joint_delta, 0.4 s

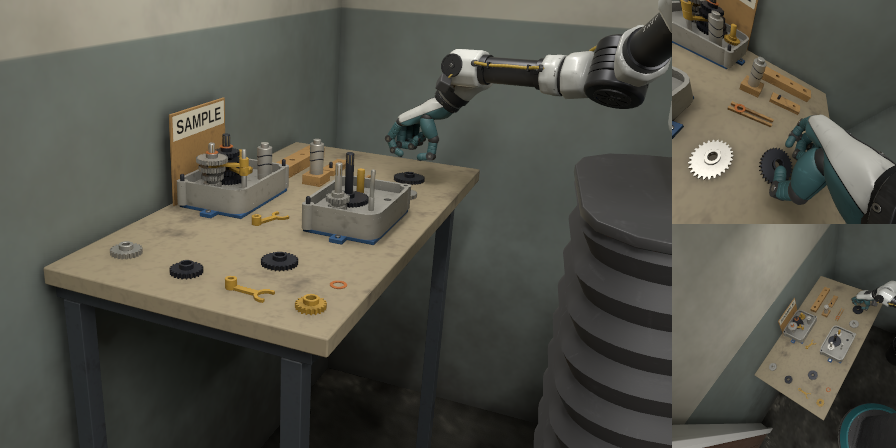R joints 14 58 62 69 -51 -8, 440 -655 845, 5 14 -99, 95 -30 0, 18, tips 17 23 107, 17 70 108, 6 43 74, -10 40 66, -21 39 60. Torso joints 359. Base. Camera 234 798 1261, 22 -91 -36, -97 -25 4

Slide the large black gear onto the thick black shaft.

R532476446489506461501t500500500i500501500m500500500r500500500l500500500 B500500500
